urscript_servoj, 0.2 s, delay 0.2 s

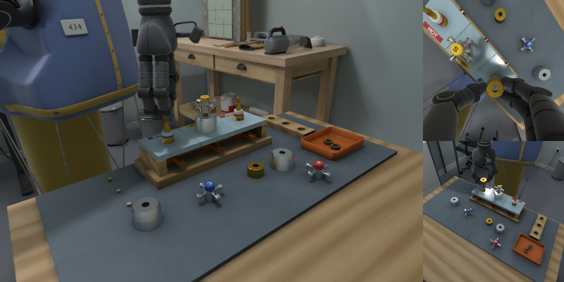R joints 126 39 -115 133 -70 19 -110, 555 -159 976, -1 0 -100, 38 -92 0, 24, tips 0 -23 175, 15 24 178, -15 23 177. Torso joints 596. Camera 941 -592 1165, -48 76 -43, 85 52 -3
servoj([2.1939, 0.6722, -2.0088, 2.3273, -1.2246, 0.3302, -1.9268])
rq_move(215)
set_thumb([0.000, -0.023, 0.175])
set_index([0.015, 0.024, 0.178])
set_middle([-0.015, 0.023, 0.177])
set_torso([0.596])

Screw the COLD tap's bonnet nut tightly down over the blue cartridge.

servoj([2.1560, 0.6672, -2.0186, 2.3351, -1.2142, 0.2831, -1.9168])
rq_move(240)
set_thumb([0.000, -0.002, 0.166])
set_index([0.015, 0.005, 0.172])
set_middle([-0.015, 0.005, 0.171])
